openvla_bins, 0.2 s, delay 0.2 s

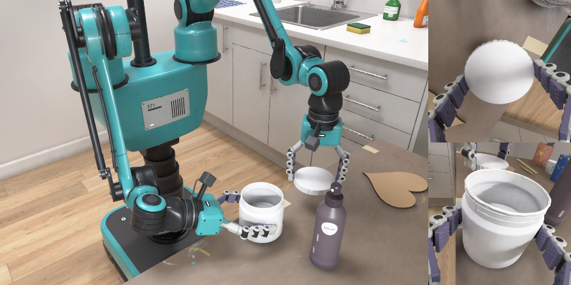R 107 159 823, 93 6 37, 30 48 -82, 97. L 242 87 881, 3 86 52, -96 -11 24, 97. Camera 608, -3 -86 -51

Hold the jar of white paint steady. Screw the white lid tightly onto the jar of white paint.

128 128 128 128 128 128 176 102 128 109 129 123 125 189
